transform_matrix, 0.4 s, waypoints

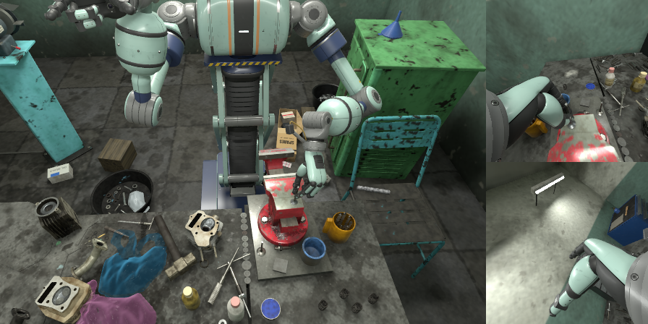R 559 -272 717, 95 32 6, 31 -95 6, 72, tips 15 -12 123, 15 106 124, 6 44 74, -10 40 66. L 576 136 198, 13 -39 -91, -94 -33 1, 0, tips 15 -37 124, 16 -53 125, 6 -44 72, -10 -40 64. Camera 1064 -51 915, -65 3 -76, 5 100 0
right matrix: -0.079 0.312 0.947 0.559 0.041 -0.948 0.315 -0.272 0.996 0.064 0.062 0.717; gripper: 0.072; thumb: 0.015 -0.012 0.123; index: 0.015 0.106 0.124; middle: 0.006 0.044 0.074; ring: -0.010 0.040 0.066
left matrix: 0.308 -0.942 0.131 0.576 -0.859 -0.334 -0.388 0.136 0.409 0.007 -0.912 0.198; gripper: 0.000; thumb: 0.015 -0.037 0.124; index: 0.016 -0.053 0.125; middle: 0.006 -0.044 0.072; ring: -0.010 -0.040 0.064

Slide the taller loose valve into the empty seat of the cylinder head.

right matrix: -0.080 0.311 0.947 0.559 0.041 -0.948 0.315 -0.272 0.996 0.064 0.063 0.717; gripper: 0.071; middle: 0.006 0.044 0.075; ring: -0.010 0.040 0.067
left matrix: 0.307 -0.943 0.131 0.576 -0.859 -0.334 -0.389 0.136 0.410 0.007 -0.912 0.198; thumb: 0.016 -0.043 0.122; index: 0.017 -0.045 0.123; middle: 0.006 -0.044 0.067; ring: -0.010 -0.040 0.059
